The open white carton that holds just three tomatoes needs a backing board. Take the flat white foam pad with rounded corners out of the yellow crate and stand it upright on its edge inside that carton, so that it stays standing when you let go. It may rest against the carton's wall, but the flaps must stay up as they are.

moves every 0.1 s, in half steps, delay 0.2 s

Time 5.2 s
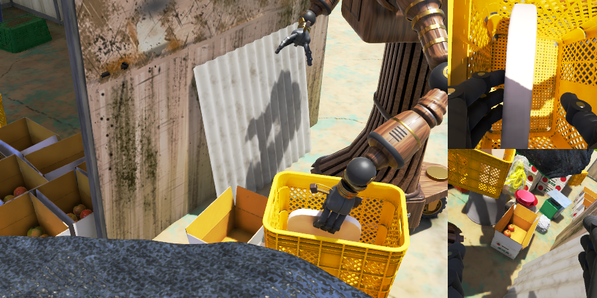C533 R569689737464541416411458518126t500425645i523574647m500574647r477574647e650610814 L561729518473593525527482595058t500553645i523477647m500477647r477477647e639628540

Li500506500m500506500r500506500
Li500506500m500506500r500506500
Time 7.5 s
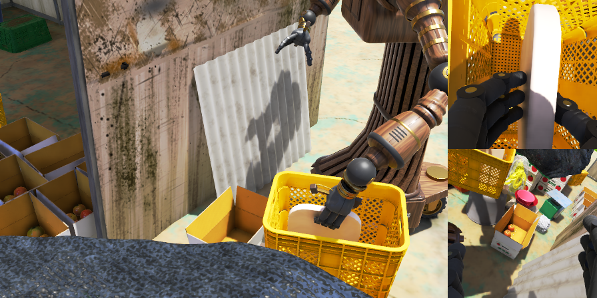C533 R569689737464541416411458518126t500425645i523574647m500574647r477574647e650610814 L561729518473593525527482595022t500535645i523495646m500495646r477495646e639628540

L479448499497496490500
L471430500498494486500t500490498i500506498m500506498r500506498
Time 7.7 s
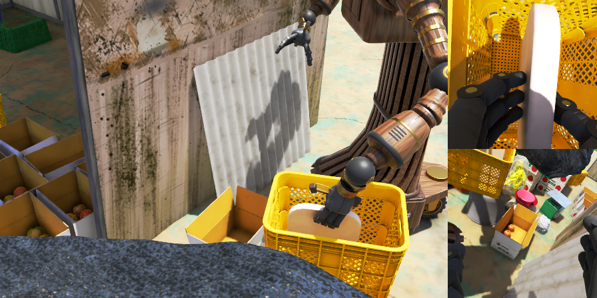C533 R569688737464541416411458518126t500425645i523574647m500574647r477574647e650610814 L560727518475594525526482595020t500534645i523496646m500496647r477496647e638626538

L467418500496492482500t500490498
L464408504495490480500
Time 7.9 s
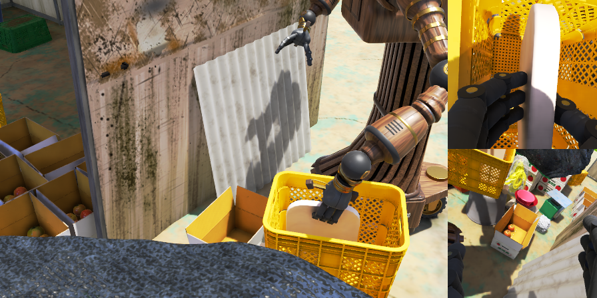C533 R569688737464541416411458517126t500425645i523574647m500574647r477574647e650610814 L558721518479595523523482596018t500533645i523497645m500497646r477497646e637621535

L461402507495490480500t500490498m500506498r500506498
L462400509494488483500
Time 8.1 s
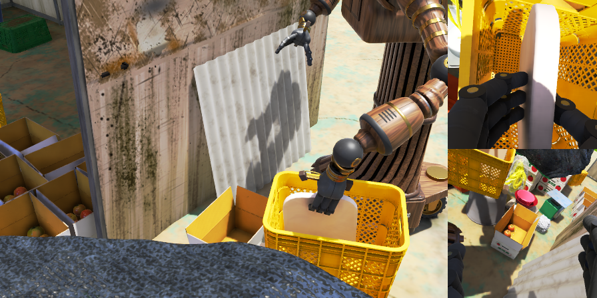C533 R569689737464541416411458518126t500425645i523574647m500574647r477574647e650610814 L554711518485597521519482597017t500532645i523498646m500498646r477498646e634615532

L464400513492488484500
L466400516493488486500
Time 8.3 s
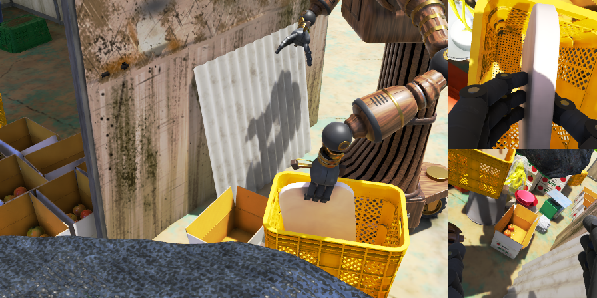C533 R569689737464541416411458518126t500425645i523574647m500574647r477574647e650610814 L550700518491598518513483598017t500532645i523498646m500498646r477498646e631610530

L465400519494486487500
L466402523495484489500
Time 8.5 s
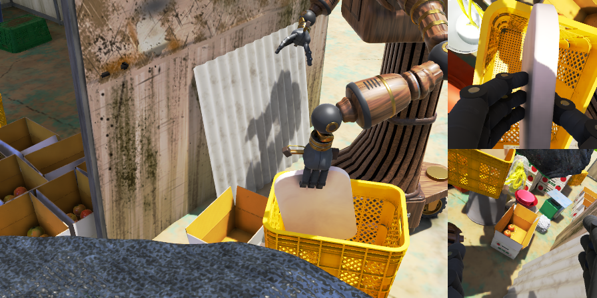C533 R569689737464541416411458518126t500425645i523574647m500574647r477574647e650610814 L546689520496599514508486599016t500532645i523498646m500498646r477498646e628606528

L467404529495482494500
L467406533494482496500
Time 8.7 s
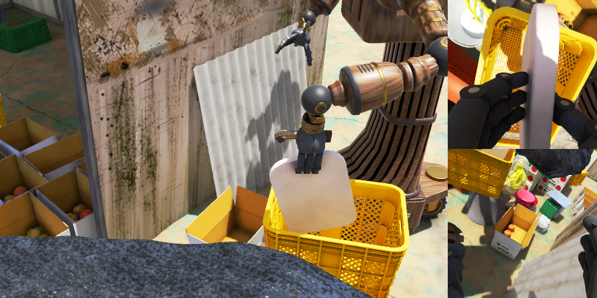C533 R569689737464541416411458518126t500425645i523574647m500574647r477574647e650610814 L542678522500599512501488599016t500532645i523498646m500498646r477498646e625605528

L464410541496480500500
L460422550495478504500
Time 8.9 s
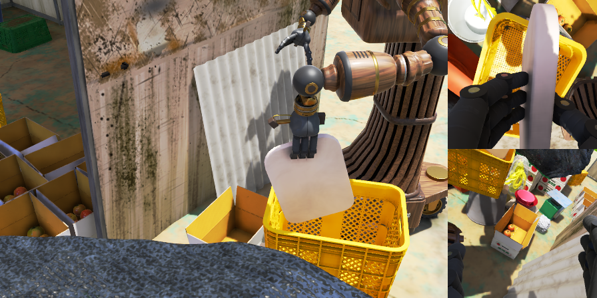C533 R569689737464541416411458518126t500425645i523574647m500574647r477574647e650610814 L538667525501600509494491599016t500532645i523498646m500498646r477498646e622605528

L453436560495476509500
L446454568497474512500
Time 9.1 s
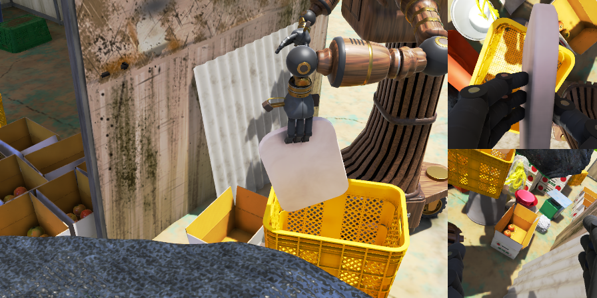C533 R569689737464541416411458518126t500425645i523574647m500574647r477574647e650610814 L534657530500600508486492599016t500532645i523498646m500498646r477498646e618608530

L442476574501474515500
L440498579501474517500
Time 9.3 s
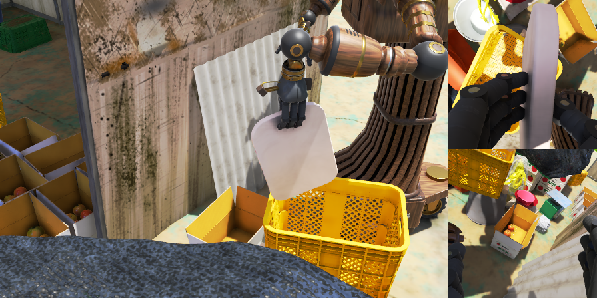C533 R569689737464541416411458518126t500425645i523574647m500574647r477574647e650610814 L528651537495600505477494597016t500532645i523498646m500498646r477498646e613615533

L440518579500476518500
L444534578499478516500
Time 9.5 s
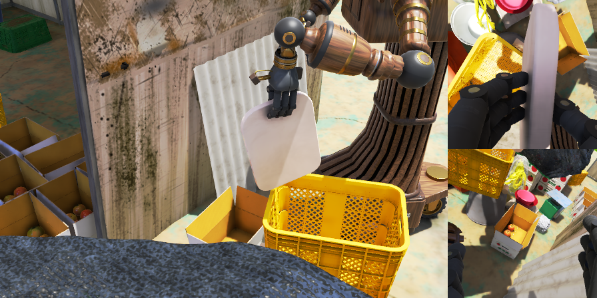C533 R569689737464541416411458518126t500425645i523574647m500574647r477574647e650609814 L521649545489599505467492594016t500532645i523498646m500498646r477498646e607623539

L449548578500478513500
L455556577499478512500
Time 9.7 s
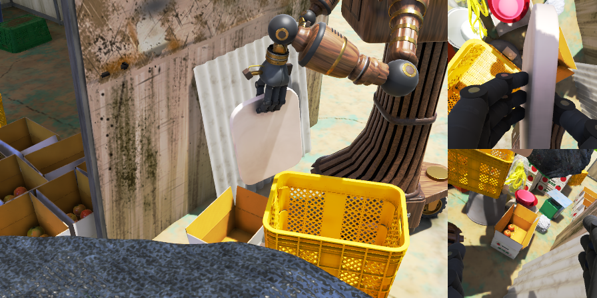C533 R569689737464541416411458518126t500425645i523574647m500574647r477574647e650609814 L515652554482598503459490591016t500532645i523498646m500498646r477498646e601633547

L459562573498480510500
L463568571498482505500
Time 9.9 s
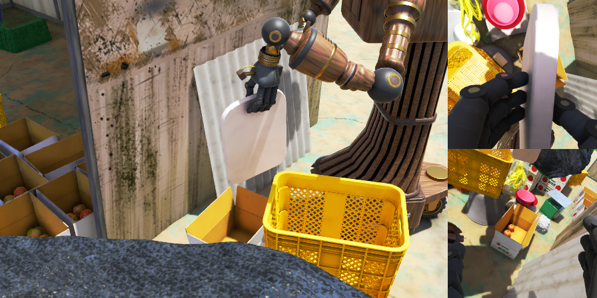C533 R569689737464541416411458518126t500425645i523574647m500574647r477574647e650609814 L509658563477597501452488587016t500532645i523498646m500498646r477498646e597642558

L466572572497484504500
L467572571495484503500
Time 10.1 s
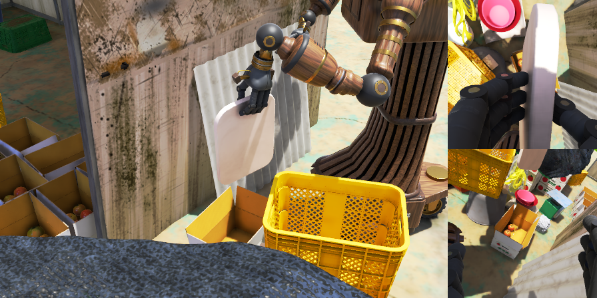C533 R569689737464541416411458518126t500425645i523574647m500574647r477574647e650609814 L504665571474597499446487583016t500532645i523498646m500498646r477498646e594650570

R500498500498500501500 L471574569494484501500
L475574568494484501500
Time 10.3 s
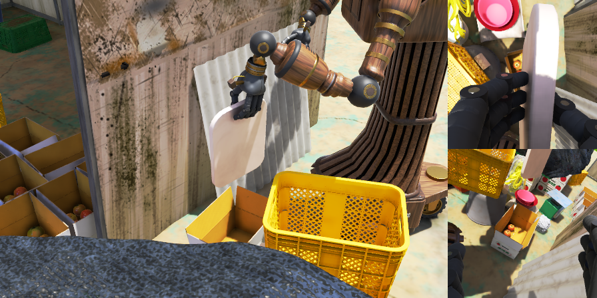C533 R569689737464541416411458518126t500425645i523574647m500574647r477574647e650609814 L500673579473596496441487580016t500532645i523498646m500498646r477498646e592655583

L477576568494486501500
L477576568493486499500
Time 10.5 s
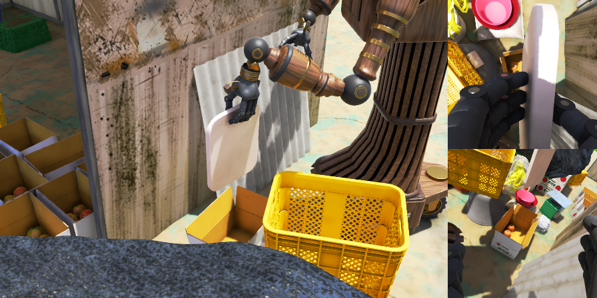C533 R569688737464540416411458518126t500425645i523574647m500574647r477574647e650610813 L497682587474596492436489576016t500532645i523498646m500498646r477498646e591659595

L479576568493486499500
L480576569493486499500
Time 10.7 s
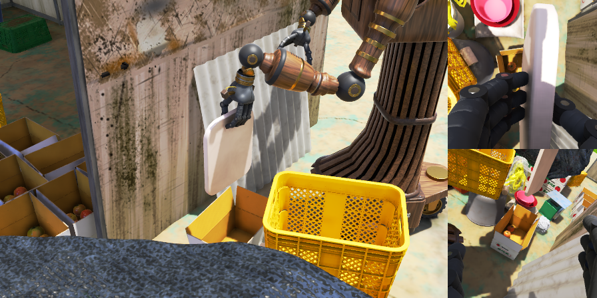C533 R569688737464540416411458518126t500425645i523574647m500574647r477574647e650610813 L494690594475596489432491573016t500532645i523498646m500498646r477498646e590660606

L483578570492486497500
L484576568492486497500
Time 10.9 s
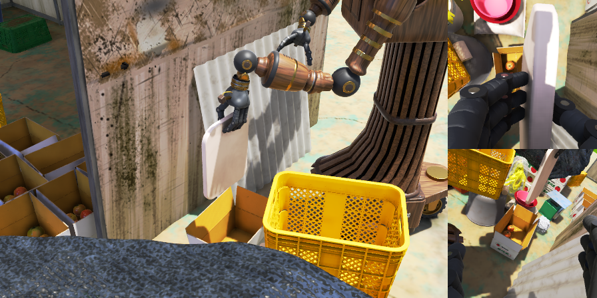C533 R569688737464540416411458518126t500425645i523574647m500574647r477574647e650610813 L492699602477596485428493569016t500532645i523498646m500498646r477498646e589660615

L485572567493488499500
L488568563493490499500
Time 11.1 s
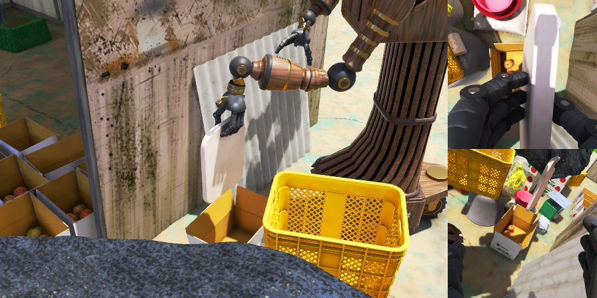C533 R569688737464540416411458518126t500425645i523574647m500574647r477574647e650610813 L490708609479596480424497565016t500532645i523498646m500498646r477498646e587658622

L492560557493490499500
L495548545496492500500
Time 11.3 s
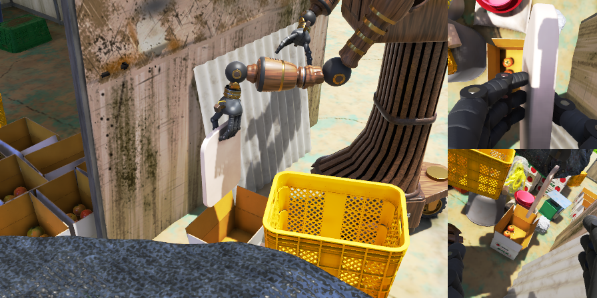C533 R569688737464540416411458518126t500425645i523574647m500574647r477574647e650610813 L488716617481595477421499562016t500532645i523498646m500498646r477498646e584656628

L497532530497496499500
L497518517
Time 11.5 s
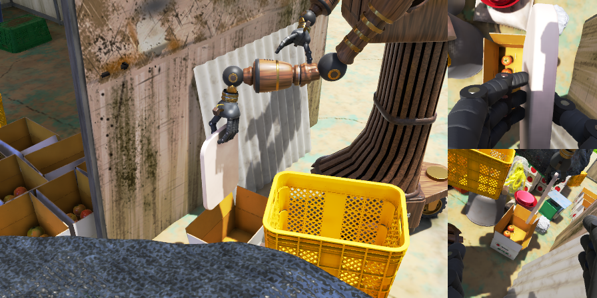C533 R569688737464540416411458518126t500425645i523574647m500574647r477574647e650610813 L487723623482595473419502559016t500532645i523498646m500498646r477498646e581654631

L498506505500498500500
hold
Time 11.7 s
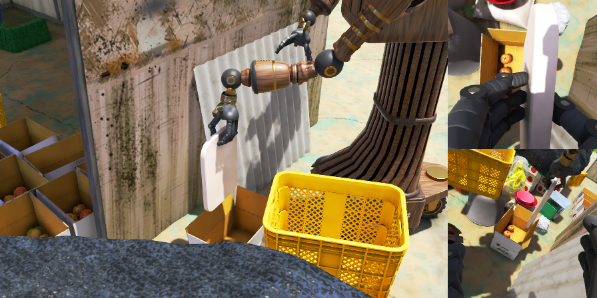C533 R569688737464540416411458518126t500425645i523574647m500574647r477574647e650610813 L487726625483595472418503558016t500532645i523498646m500498646r477498646e580653632

hold
hold
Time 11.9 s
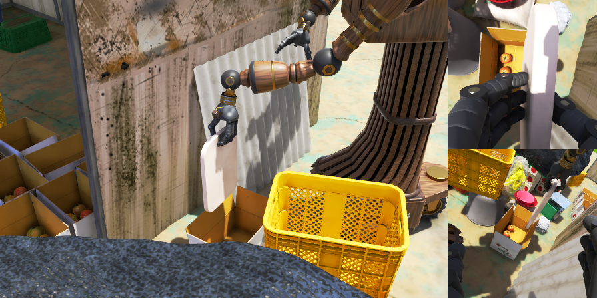C533 R569688737464540416411458518126t500425645i523574647m500574647r477574647e650610813 L487726626483595472418503557016t500532645i523498646m500498646r477498646e579652632

R500502500 L502500499
R500508500e500506500 L500506500e503510501
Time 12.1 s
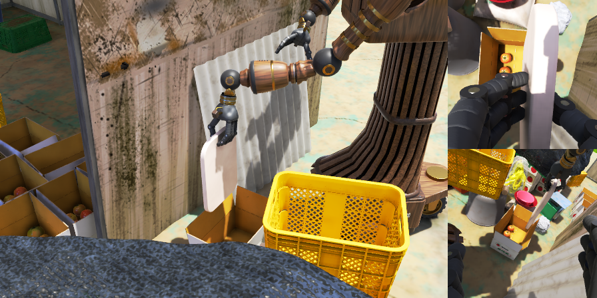C533 R569688737464540416411458518126t500425645i523574647m500574647r477574647e650610813 L487726626483595472418503557016t500532645i523498646m500498646r477498646e579652632

R500516500e497512504 L500516500e503518501
R500524500e499522503 L500524500e503526501
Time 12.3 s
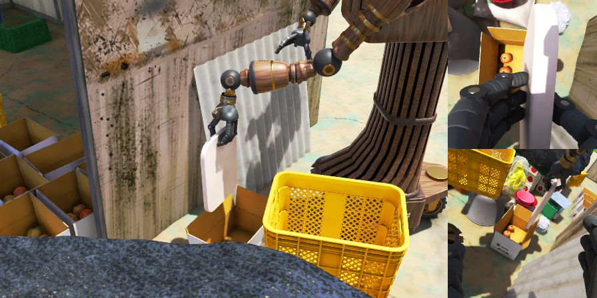C533 R569689737464540416411458518126t500425645i523574647m500574647r477574647e650611813 L487727626483595472418502557016t500532645i523498646m500498646r477498646e579653632

R500532500e500530500 L500530500e503534501
R500540500e502540499 L500538500e501540502
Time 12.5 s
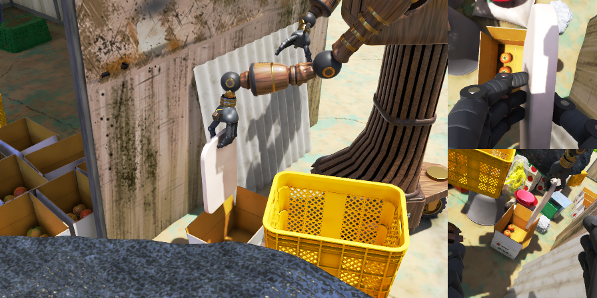C533 R569692737464540416411458518126t500425645i523574647m500574647r477574647e650613813 L487730626483595472418502557016t500532645i523498646m500498646r477498646e579656632

R500546500e508552494 L500546500e500542500
R500554500e517564485 L500554500e497540499
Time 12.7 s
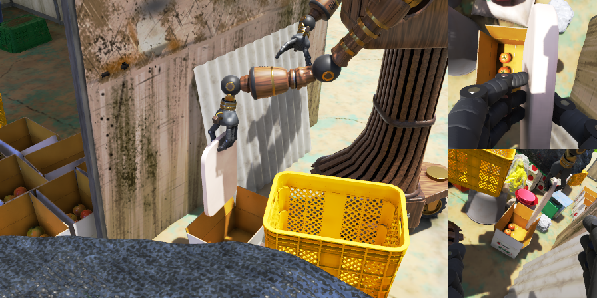C533 R569697737464540416411458518126t500425645i523574647m500574647r477574647e650618813 L487734626483595472418502557016t500532645i523498646m500498646r477498646e579660632

R500548500e509554491 L500548500e500540500
R500542500e504544498 L500540500e500542500
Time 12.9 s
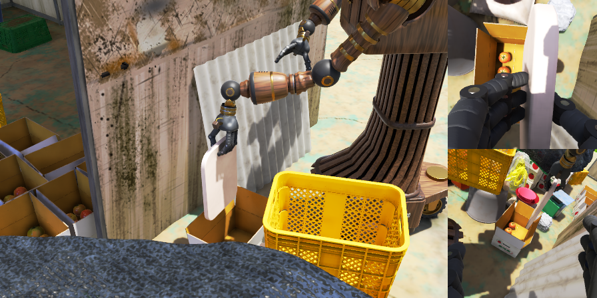C533 R569703737464540416411458518126t500425645i523574647m500574647r477574647e652625811 L487741626484595472418503557016t500532645i523498646m500498646r477498646e579665632

R502540499e502540499 L500540500e503540501
R502538499e499536503 L500538500e503542501
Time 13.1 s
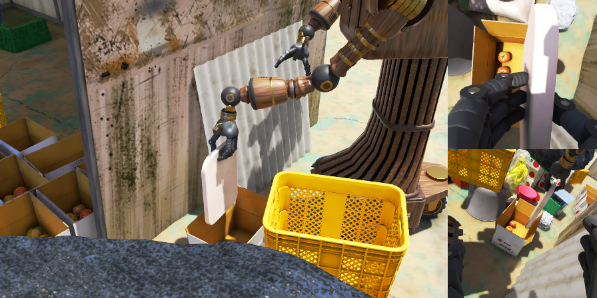C533 R569708737464540416411458518126t500425645i523574647m500574647r477574647e652631811 L487745626483595472418503557016t500532645i523498646m500498646r477498646e579670632

R500538500e497536504 L500538500e503542501
R500540500e500540500 L500540500e501542502
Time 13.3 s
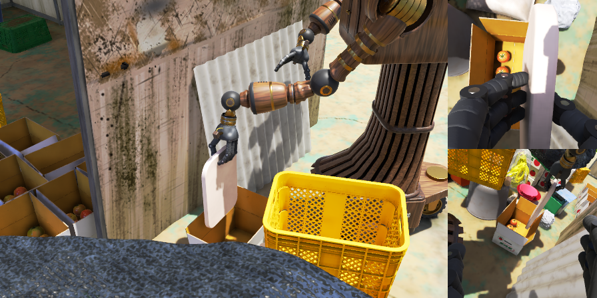C533 R569712737464540416411458518126t500425645i523574647m500574647r477574647e652635811 L487750626483595472418502557016t500532645i523498646m500498646r477498646e579674632

R500540500e500538500 L500538500e503542501
R500540500e500540500 L500538500e503542501
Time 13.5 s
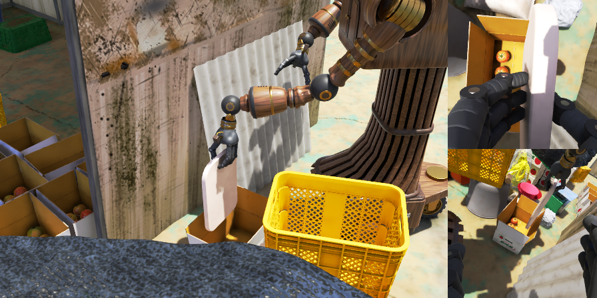C533 R569717737464540416411458518126t500425645i523574647m500574647r477574647e652639811 L487755626483595472418503557016t500532645i523498646m500498646r477498646e579679632

R500542500e502544499 L500542500e500542500
R500540500e498538501 L500540500e501542502
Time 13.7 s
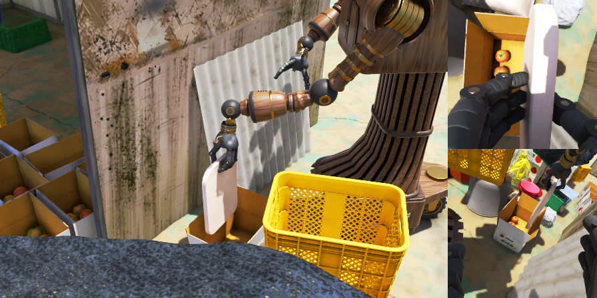C533 R569721737464540416411458518126t500425645i523574647m500574647r477574647e652644811 L487759626483595472418502557016t500532645i523498646m500498646r477498646e579683632

R500540500e499538503 L500538500e503542501
R499540498e502540499 L500540500e503542501
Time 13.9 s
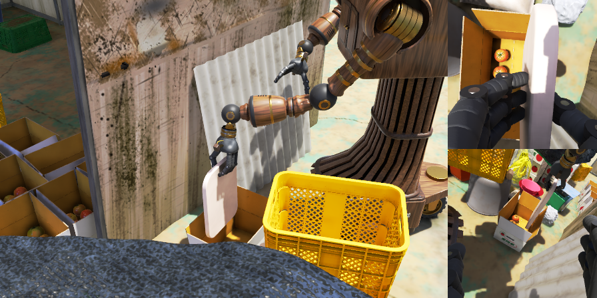C533 R569726737464540416411458518126t500425645i523574647m500574647r477574647e652649811 L487764626483595472418502557016t500532645i523498646m500498646r477498646e579688632

R499540498e502542499 L500542500e500542500
R500540500e500540500 L500540500e500542500
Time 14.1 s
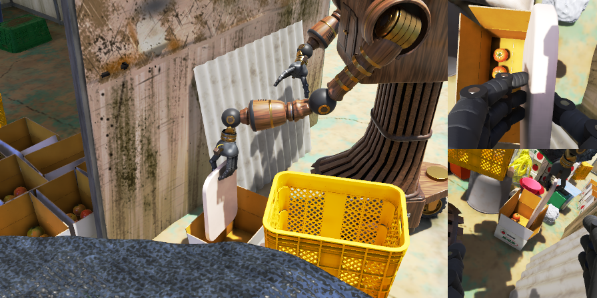C533 R569731737464540416411458518126t500425645i523574647m500574647r477574647e652654811 L487768626483595472418502557016t500532645i523498646m500498646r477498646e579693632

R500540500e499538503 L500538500i500503499m500506497r500506497e503542501
R502542499e500540500 L500540500e503542501
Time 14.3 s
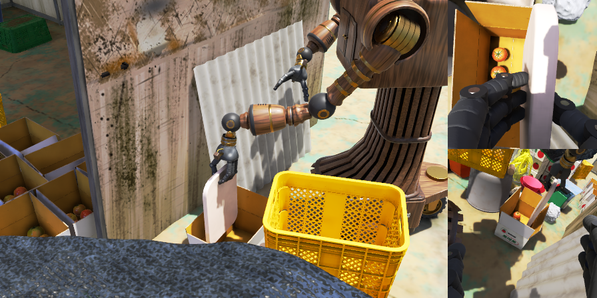C533 R569735737464540416411458518126t500425645i523574647m500574647r477574647e652658811 L487773626483595472418502557016t500532645i523498646m500498646r477498646e579698632

R502542499e500540500 L500542500e500542500
R500542500e500540500 L500542500e500542500
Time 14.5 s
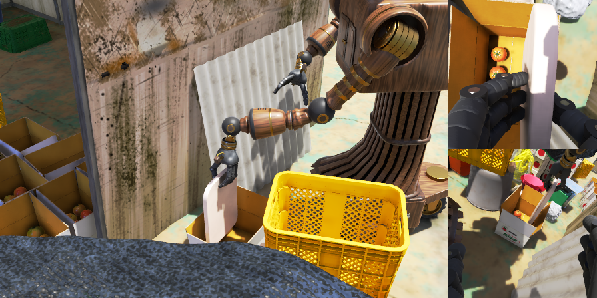C533 R569740737464540416411458518126t500425645i523574647m500574647r477574647e652663811 L487778626483595472418503557016t500532645i523498646m500499646r477499646e579702632

R500542500e500542500 L500542500e502542499
R500540500e498538501 L500540500e503542501
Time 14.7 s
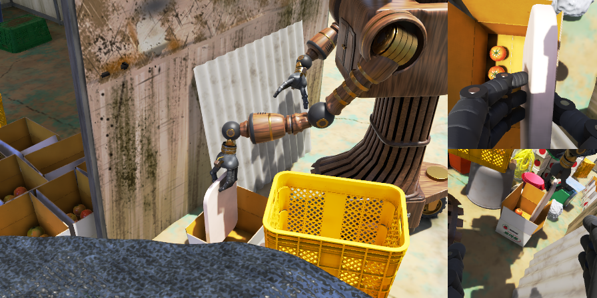C533 R569745737464540416411458518126t500425645i523574647m500574647r477574647e652668811 L487783626483595472418503557016t500532645i523498646m500499646r477499646e579707632

R500536500e495532504 L500536500e503542501
R500532500e488522512 L500530500e505542502
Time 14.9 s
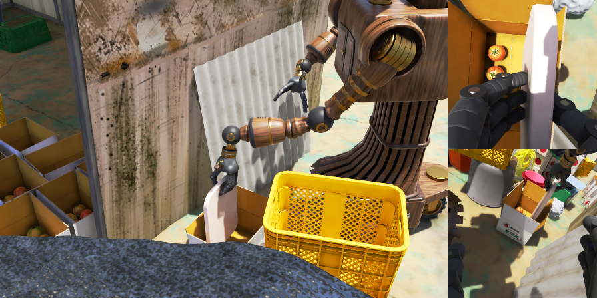C533 R569749737464540416411458518126t500425645i523574647m500574647r477574647e652672812 L487787626483595472418502557016t500532645i523498646m500499646r477499646e579712632

R500524500e488514512 L500522500e505536502
R500514500e494508505 L500514500e503520501
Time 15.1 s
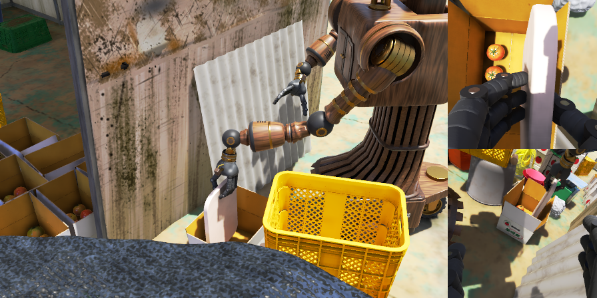C533 R569753737464540416411458518126t500425645i523574647m500574647r477574647e651675813 L487791626483595472418502557016t500532645i523498646m500499646r477499646e579717632

hold
hold
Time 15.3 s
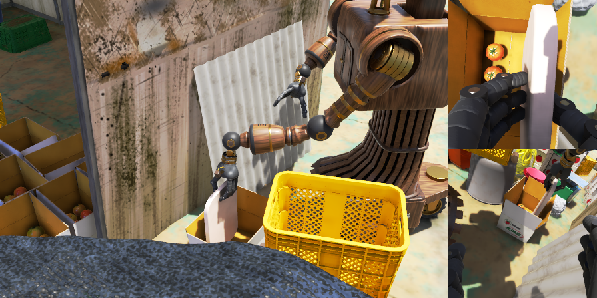C533 R569755737464540416411458518126t500425645i523574647m500574647r477574647e649676814 L487793626483595472418503557016t500532645i523498646m500499646r477499646e580719632

hold
hold
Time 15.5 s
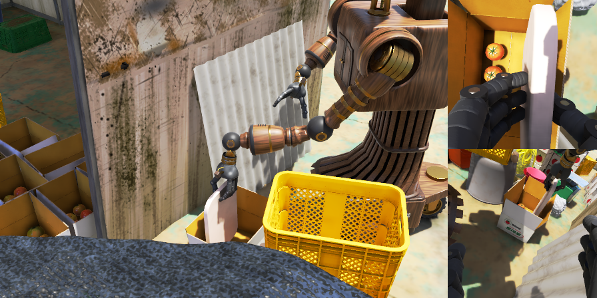C533 R569755737464540416411458518126t500425645i523574647m500574647r477574647e650676814 L487793626483595472418502557016t500532645i523498646m500499646r477499646e580719632

hold
L498504501
L495510503
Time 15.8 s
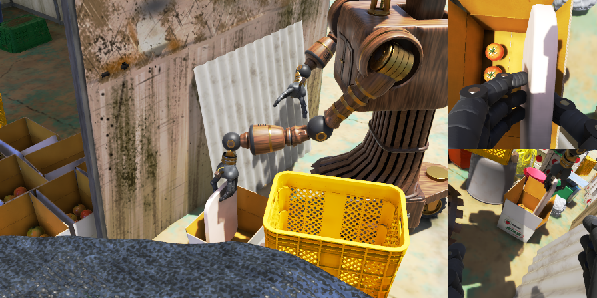C533 R569755737464540416411458518126t500425645i523574647m500574647r477574647e650676814 L487793626483595472418502557016t500532645i523498646m500499646r477499646e579719632

L490514507
L488518508500502500500
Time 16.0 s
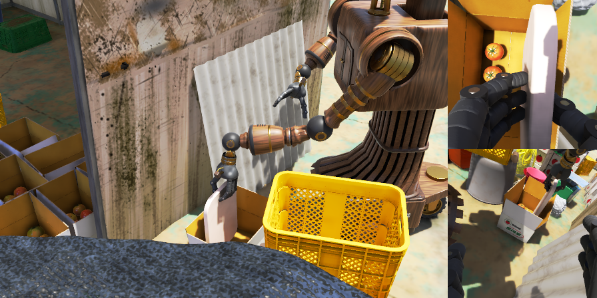C533 R569755737464540416411458518126t500425645i523574647m500574647r477574647e650676813 L486794626483595472418503557016t500532645i523498646m500499646r477499646e578718632

L488520508
L489518505
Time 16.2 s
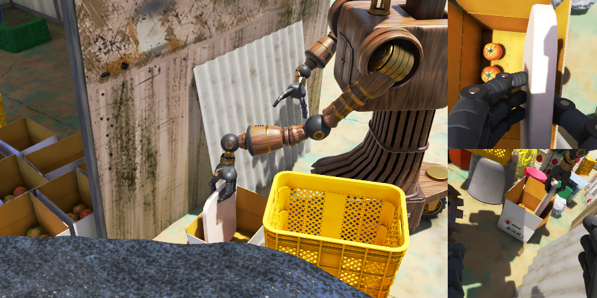C533 R569755737464540416411458518126t500425645i523574647m500574647r477574647e650676813 L485796627483595472418503558016t500532645i523498646m500499646r477499646e576717632

L493516503
L498514501
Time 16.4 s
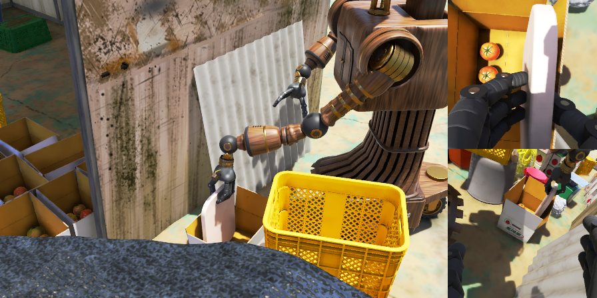C533 R569755737464540416411458518126t500425645i523574647m500574647r477574647e650676813 L483798628483595472419503558016t500532645i523498646m500499646r477499646e573715631

L500510500500500500500
L500508500
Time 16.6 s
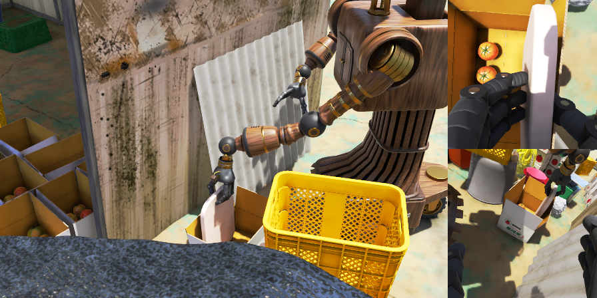C533 R569755737464540416411458518126t500425645i523574647m500574647r477574647e650676813 L483800628483595472419503558016t500532645i523498646m500499646r477499646e572714631

hold
hold
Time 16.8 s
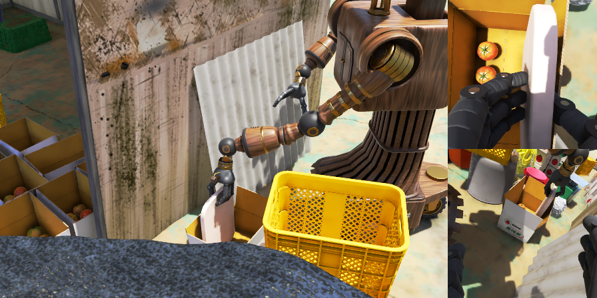C533 R569755737464540416411458518126t500425645i523574647m500574647r477574647e650676813 L483800628483595472419503558016t500532645i523498646m500499646r477499646e571713631

Lt500492498m500504498r500504498
Lt500497500i500501500m500501500r500501500
Lt500501500i500499500m500499500r500499500
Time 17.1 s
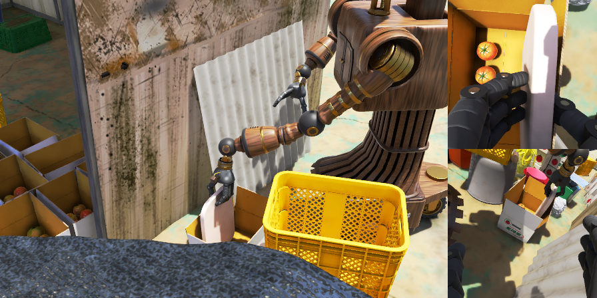C533 R569755737464540416411458518126t500425645i523574647m500574647r477574647e650676813 L483800628483595472419503558017t500533645i523498646m500498646r477498646e571713631

Lt500502500i500498500m500498500r500498500
Lt500503500i500496500m500496500r500497500
Lt500504500i500495500m500495500r500495500
Lt500513500i500483500m500483500r500483500
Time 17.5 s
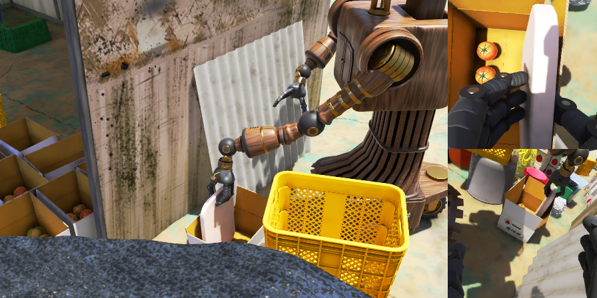C533 R569755737464540416411458518126t500425645i523574647m500574647r477574647e650676813 L483801628483595472419503558020t500535645i523496646m500497646r477497646e571713631

Lt500520500i500469500m500469500r500468500
Lt500525500i500462501m500463501r500463501
